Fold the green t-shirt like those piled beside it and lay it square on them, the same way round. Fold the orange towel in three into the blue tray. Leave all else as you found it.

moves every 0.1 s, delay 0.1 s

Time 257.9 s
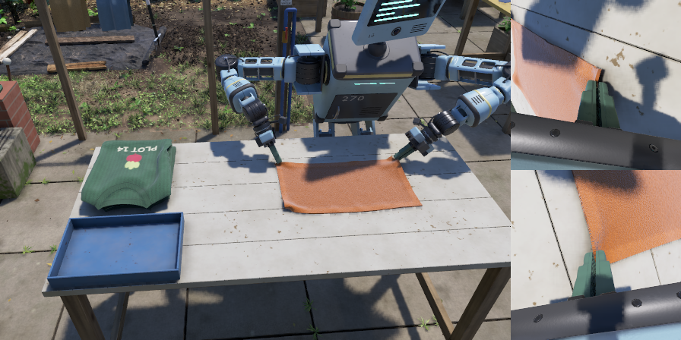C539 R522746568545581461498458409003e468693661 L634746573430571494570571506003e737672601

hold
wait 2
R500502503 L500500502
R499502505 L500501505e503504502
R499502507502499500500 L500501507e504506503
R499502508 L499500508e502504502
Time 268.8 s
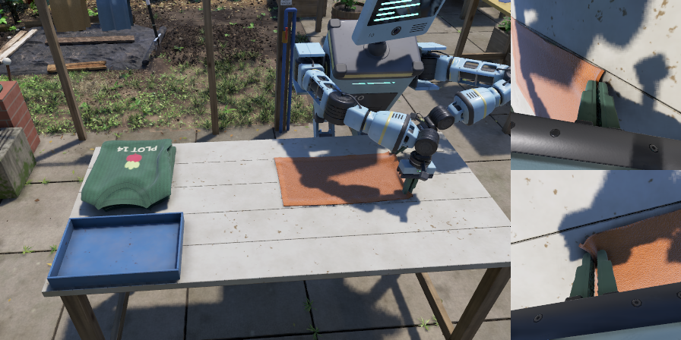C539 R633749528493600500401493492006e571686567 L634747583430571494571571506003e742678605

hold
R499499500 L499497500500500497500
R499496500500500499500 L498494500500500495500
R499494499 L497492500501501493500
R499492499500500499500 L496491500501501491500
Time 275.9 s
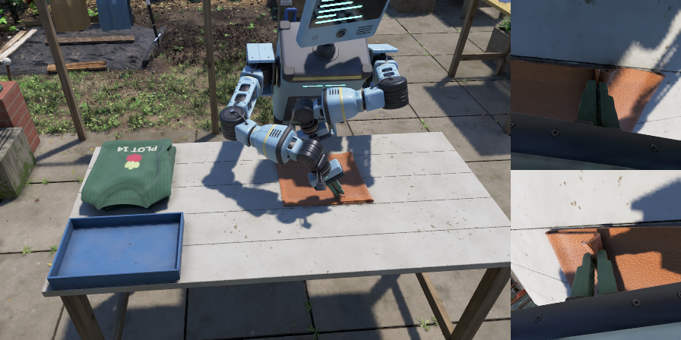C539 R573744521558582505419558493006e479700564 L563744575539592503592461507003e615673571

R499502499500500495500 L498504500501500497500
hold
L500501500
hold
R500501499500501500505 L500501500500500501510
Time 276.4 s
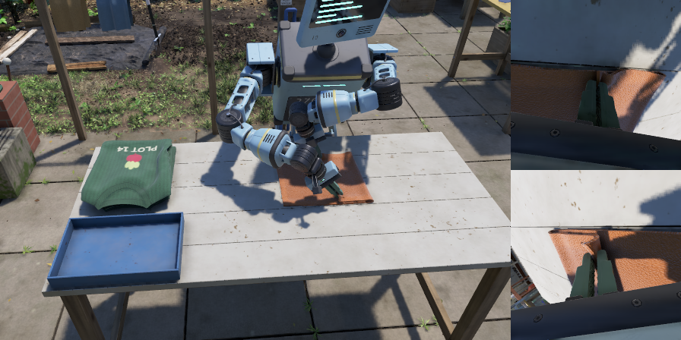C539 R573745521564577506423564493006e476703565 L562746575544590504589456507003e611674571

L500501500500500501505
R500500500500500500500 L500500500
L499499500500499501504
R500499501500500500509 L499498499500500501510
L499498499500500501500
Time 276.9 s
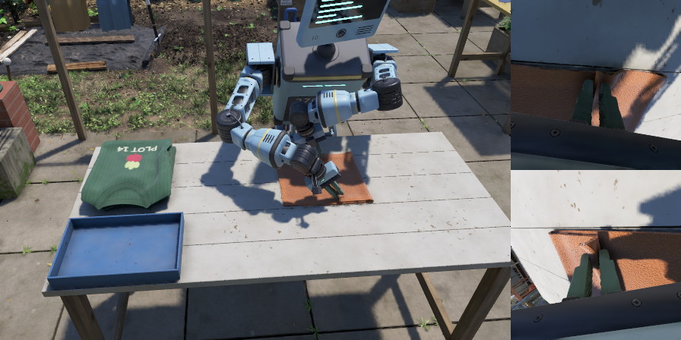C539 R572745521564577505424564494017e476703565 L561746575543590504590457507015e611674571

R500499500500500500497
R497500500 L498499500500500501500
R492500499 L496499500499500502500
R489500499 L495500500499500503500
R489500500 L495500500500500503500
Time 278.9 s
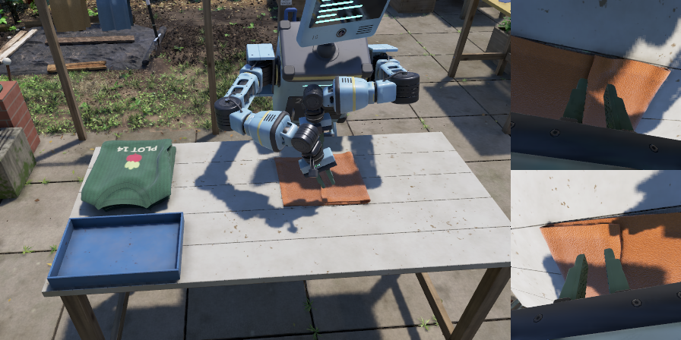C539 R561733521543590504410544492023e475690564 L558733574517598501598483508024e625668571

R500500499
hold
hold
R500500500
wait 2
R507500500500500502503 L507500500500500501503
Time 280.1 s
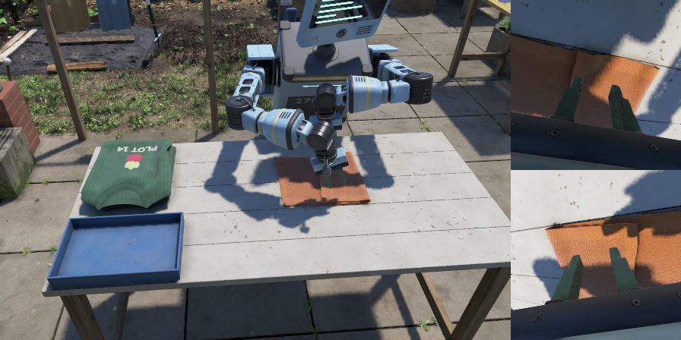C539 R570733521534594503406534492036e485687562 L567733574511599501599489508036e636668571

R524502501499500509500 L525501501500500506500
R523503501499500509504 L524502500499500506504e536502509
R521504501499500509500 L522504501499500505500
R519505501499500508503 L520506501500500504500
R517507501500500507500 L518508501500500503500
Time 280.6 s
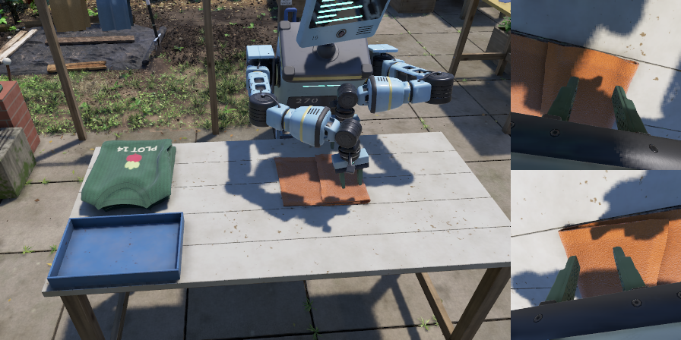C539 R582735521517598501402517491048e504683560 L580734575500600500600500508045e655670575

R515508501500500506503 L516509500500500502504
R512509501499500505500 L513510500500500502500
R510510501499500505503 L510511501500500502500
R509510501500500504500 L509511501500500502500
R508509501500500504500 L508510501500500502500
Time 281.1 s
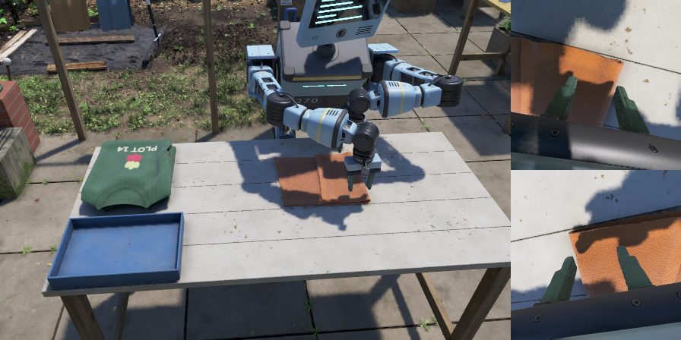C539 R590739522507600501401507491054e519684562 L588740575496600500600504508049e666675579

R506508500499500504500 L506509500
R506507501499500503500 L505508500500500501503
R506507501 L503507500
R508507500500500500497 L501506500
R508507500 L500506500
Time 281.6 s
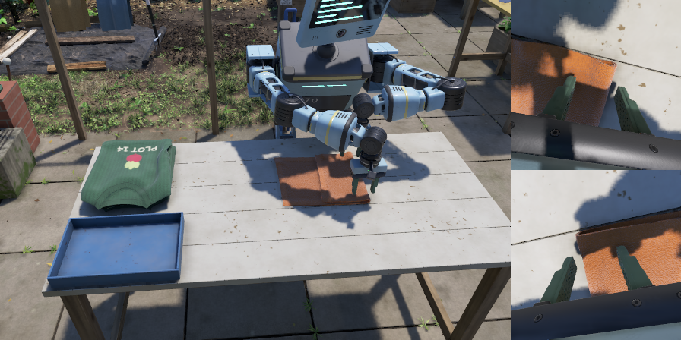C539 R593744522502600500400502491053e527685564 L591744575493600500599507508052e670679581

R508507501 L500506500
R505506500 L500506500
R502505500 L501506500e499499500
R500504500 L501506500
R500504500 L500505500
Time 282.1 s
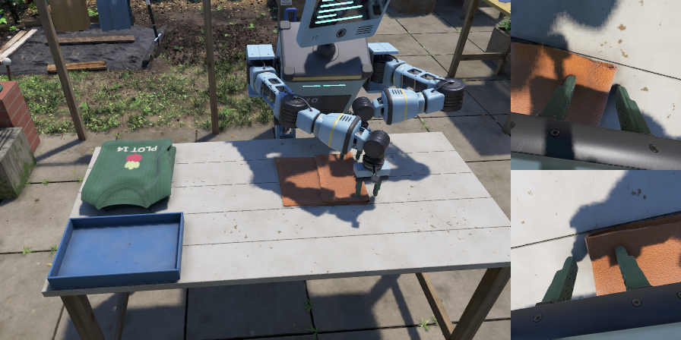C539 R596747522502600500400502491051e531688566 L591748575493600500599507508052e670681581

L500504500
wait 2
L500500500
hold
L500501500
R500501500500500500495 L500502500500500500494
R499501500 L499501500
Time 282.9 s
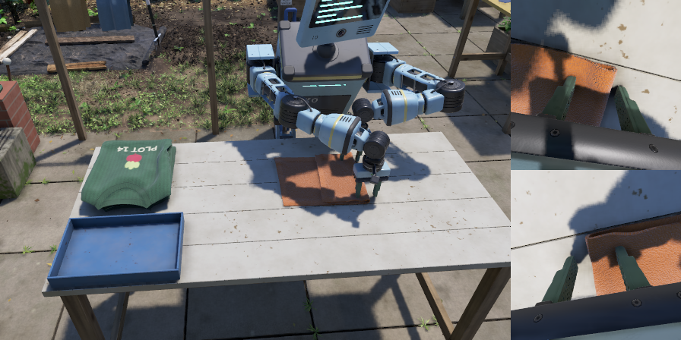C539 R596748522502600500400502491051e531688566 L591749575493600500599507508052e670681581

R498501500500500500493 L498500500500500500491
R498501500 L497501500
R498501500500500500496 L497501499500500500494
R497501499 L497500499
R497501499500500500495 L498500500500500500496
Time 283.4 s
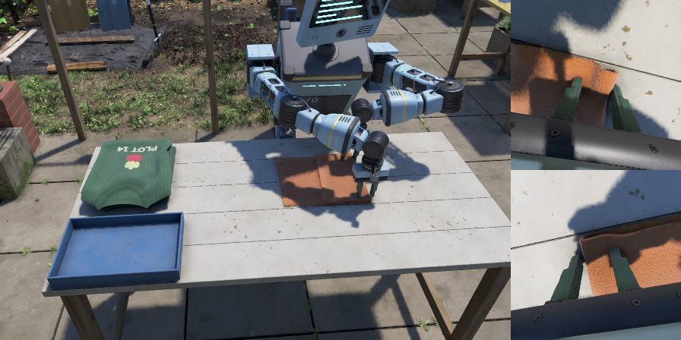C539 R595748522501600500400501491037e530688565 L590749575493600500599507508036e669681580

R497501500 L498501500
R498501500500500499495 L497501500500500500495
R497501499 L497501499
R497501499501500500495 L497501499500500500495
R497502500 L497501500
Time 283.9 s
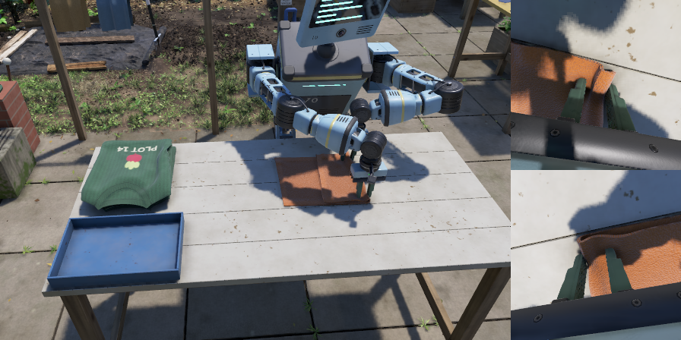C539 R594748522502600500400502491026e528688565 L588749575493600500599507508027e668681580

R498502500500500500495 L497501500500500500495
R497501500 L497500500
R497501500500500500493 L498501500500500500495
R497502499 L497501499
R497502499 L497501499
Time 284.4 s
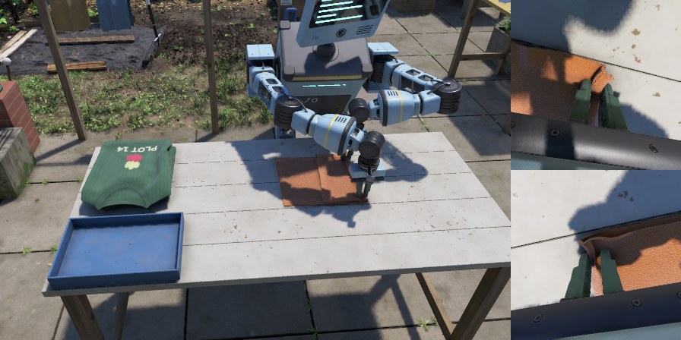C539 R592748522502600500400502491014e526688564 L587749575493600499599507508014e667681579

hold
hold
R499502499500500500495 L499501500500500500495
hold
hold
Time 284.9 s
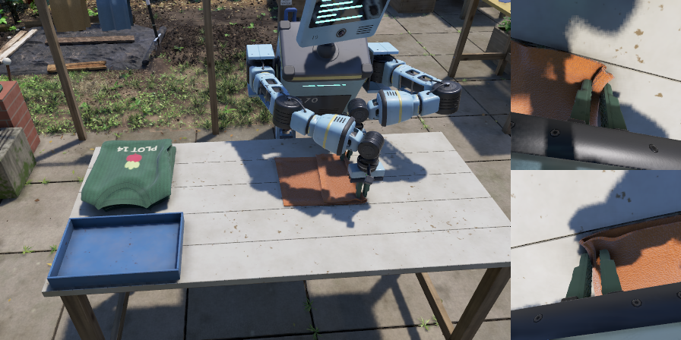C539 R592748522502600500400502491012e526688564 L586749575493600499599507508013e666681578

R499502499500501500494 L500501500500500500494
hold
hold
R499502500500500501495 L499501500501500500495
R499502500500500501495 L499501500501500500495
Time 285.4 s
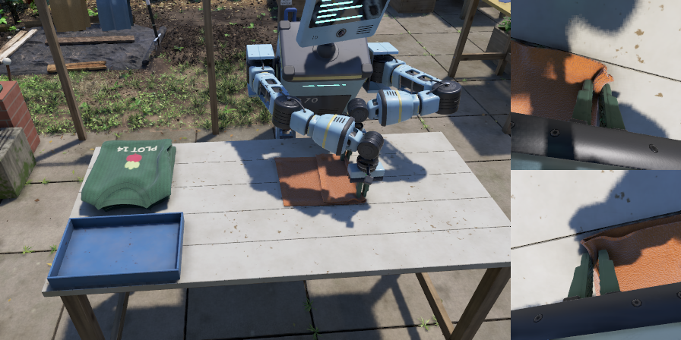C539 R592748522502600500400502492009e525688564 L586749575493600499599507508010e666681578

R499502499
R499502499500500500500
hold
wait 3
R499499500 L499498500
R498495499 L499494500500500499500
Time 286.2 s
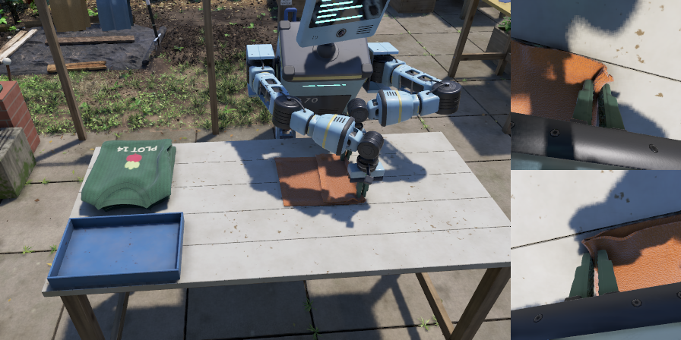C539 R591747522502600500400502492007e525688564 L586749575493600500599507509009e666681578

R497492499 L498491500
R497491500 L498490500
R497489500 L498489500
R496488499 L496488500500500499500
R494488499 L494488500
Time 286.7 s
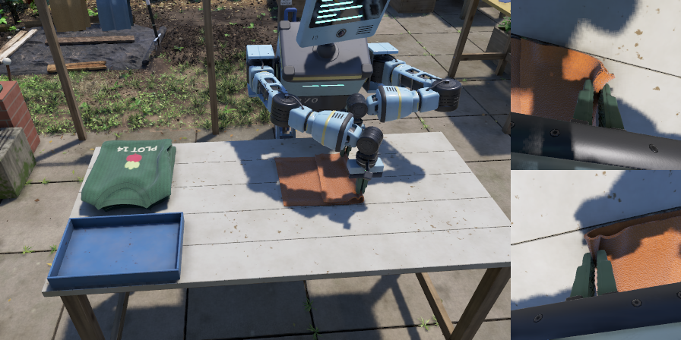C539 R590742522502600500400502492005e524685563 L585743575494600500599506509009e665679578

R491488499 L493488500500500498500
R490489499500500499500 L491489500500500498500
R489490499 L490490500500500498500
R489492499 L489492500501500498500
R489492498 L489492499501500498500
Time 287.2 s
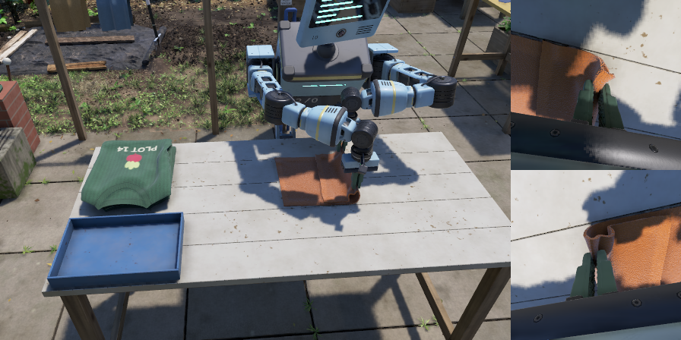C539 R585736522503600500400503492005e518682562 L580737575498600500600503509009e659675576

R491493499500500499500 L491493500500500498500
R492495499 L493495500e488493498
R496497499e496495500 L495498500500500499500e494494499
hold
R500500500
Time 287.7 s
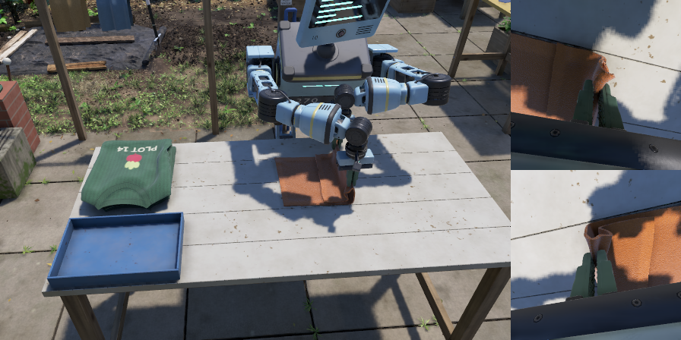C539 R581733521504600500400504492005e513680561 L576735574500600500600500509009e653671574

hold
hold
hold
hold
B500496500
B500489500
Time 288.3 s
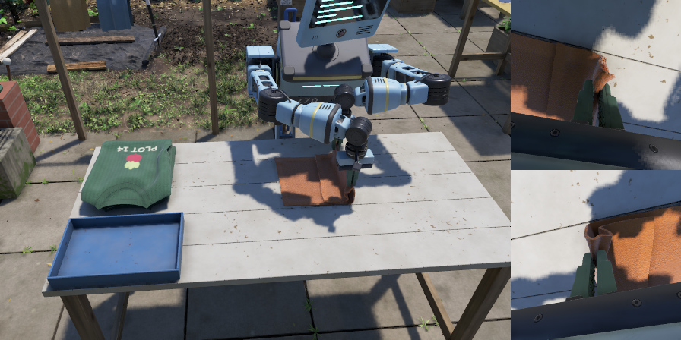C539 R581734521504600500400504492005e513679561 L576735574500600500600500509009e653671574

B501482500
L498499500 B501476500
B501471500
B501468500
B501467500
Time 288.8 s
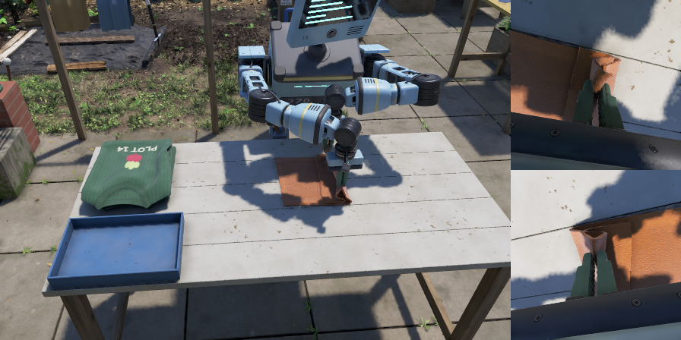C539 R570734520504600500400504492005e502679560 L566734573500600500600500509009e642671573

B501468500
B501469500
B501472500
B501477500
B500483500
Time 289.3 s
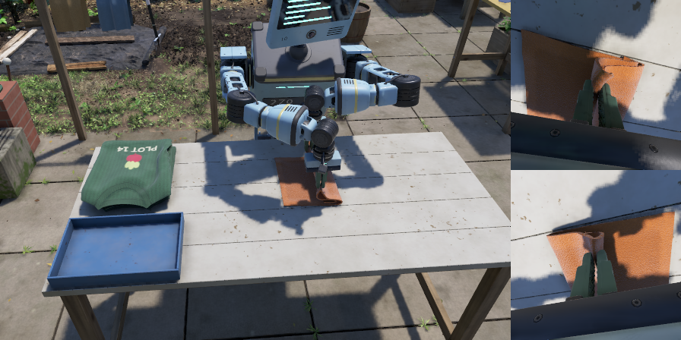C539 R551734518504600500400504492005e482679558 L547734571500600500600500509009e622671571

B500489500
hold
hold
hold
B500499500
